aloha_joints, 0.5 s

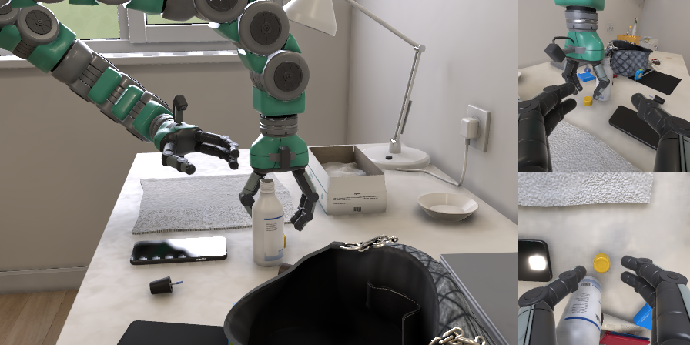R joints 1 23 5 8 -3 26 5, 794 -313 45, 0 0 -100, 97 -24 0, 44, tips 0 -31 145, 12 30 147, -12 30 147. L joints -53 21 36 14 60 23 -41, 723 -196 123, 19 -97 -18, -98 -19 0, 72, tips 0 45 146, 12 -44 147, -12 -44 147. Camera 407 -1041 390, 41 86 -30, 90 -44 -2
[-0.919, 0.371, 0.630, 0.243, 1.047, 0.407, -0.712, 0.57, 0.000, 0.045, 0.146, 0.012, -0.044, 0.147, -0.012, -0.044, 0.147, 0.021, 0.399, 0.080, 0.145, -0.060, 0.454, 0.086, 0.35, 0.000, -0.031, 0.145, 0.012, 0.030, 0.147, -0.012, 0.030, 0.147]

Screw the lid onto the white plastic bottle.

[-0.919, 0.371, 0.630, 0.243, 1.046, 0.407, -0.713, 0.57, 0.000, 0.045, 0.146, 0.012, -0.044, 0.147, -0.012, -0.044, 0.147, 0.020, 0.407, 0.081, 0.151, -0.057, 0.435, 0.086, 0.35, 0.000, -0.031, 0.145, 0.012, 0.030, 0.147, -0.012, 0.030, 0.147]
